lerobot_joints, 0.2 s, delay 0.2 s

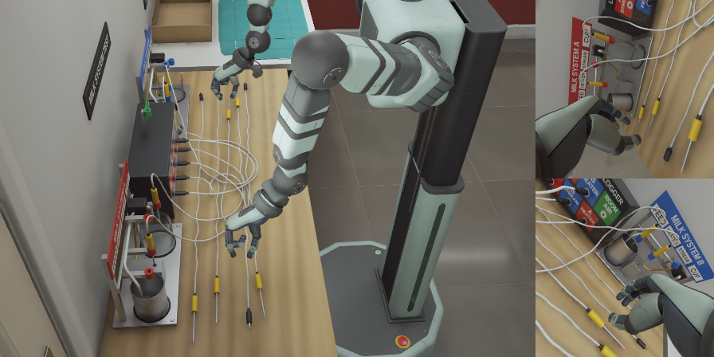R joints 119 33 7 119 5 37 -29, 458 -281 84, -1 -2 -100, 100 -4 -1, 21, tips 12 22 104, 20 56 105, 5 56 105, -8 34 55. L joints 127 28 -5 127 9 46 -44, 433 357 123, 5 43 -90, -99 16 2, 12, tips 13 -22 104, 12 -57 105, 5 -36 62, -8 -34 55. Torso joints 833. Base. Camera 437 1113 1039, -6 -73 -68, -100 7 1
{"right_j1.pos": 118.6, "right_j2.pos": 32.7, "right_j3.pos": 6.6, "right_j4.pos": 118.9, "right_j5.pos": 5.1, "right_j6.pos": 37.0, "right_j7.pos": -29.1, "right_grip.pos": 26, "right_thumb_x.pos": 12.4, "right_thumb_y.pos": 22.4, "right_thumb_z.pos": 104.1, "right_index_x.pos": 19.9, "right_index_y.pos": 56.0, "right_index_z.pos": 105.0, "right_middle_x.pos": 5.0, "right_middle_y.pos": 56.3, "right_middle_z.pos": 104.6, "right_ring_x.pos": -8.1, "right_ring_y.pos": 33.7, "right_ring_z.pos": 55.3, "left_j1.pos": 127.3, "left_j2.pos": 27.8, "left_j3.pos": -4.6, "left_j4.pos": 126.8, "left_j5.pos": 9.0, "left_j6.pos": 46.2, "left_j7.pos": -44.5, "left_grip.pos": 14, "left_thumb_x.pos": 12.6, "left_thumb_y.pos": -22.3, "left_thumb_z.pos": 104.4, "left_index_x.pos": 12.3, "left_index_y.pos": -56.6, "left_index_z.pos": 105.2, "left_middle_x.pos": 5.5, "left_middle_y.pos": -36.2, "left_middle_z.pos": 62.3, "left_ring_x.pos": -8.2, "left_ring_y.pos": -34.0, "left_ring_z.pos": 55.3, "t1.pos": 833.4, "forward.pos": 0.0, "left.pos": 0.0, "turn_left.pos": 0.0}

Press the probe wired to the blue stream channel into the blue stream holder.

{"right_j1.pos": 118.3, "right_j2.pos": 32.7, "right_j3.pos": 6.6, "right_j4.pos": 118.6, "right_j5.pos": 5.0, "right_j6.pos": 37.0, "right_j7.pos": -29.1, "right_grip.pos": 26, "right_thumb_x.pos": 12.5, "right_thumb_y.pos": 22.5, "right_thumb_z.pos": 103.9, "right_index_x.pos": 19.9, "right_index_y.pos": 56.0, "right_index_z.pos": 105.0, "right_middle_x.pos": 5.0, "right_middle_y.pos": 56.2, "right_middle_z.pos": 104.6, "right_ring_x.pos": -8.1, "right_ring_y.pos": 33.5, "right_ring_z.pos": 54.5, "left_j1.pos": 124.4, "left_j2.pos": 40.0, "left_j3.pos": -12.8, "left_j4.pos": 117.5, "left_j5.pos": -5.8, "left_j6.pos": 41.1, "left_j7.pos": -54.7, "left_grip.pos": 14, "left_thumb_x.pos": 12.4, "left_thumb_y.pos": -22.1, "left_thumb_z.pos": 104.5, "left_index_x.pos": 12.3, "left_index_y.pos": -56.3, "left_index_z.pos": 105.2, "left_middle_x.pos": 5.4, "left_middle_y.pos": -36.3, "left_middle_z.pos": 62.5, "left_ring_x.pos": -8.2, "left_ring_y.pos": -34.0, "left_ring_z.pos": 55.4, "t1.pos": 834.5, "forward.pos": 0.2, "left.pos": 0.0, "turn_left.pos": 0.0}
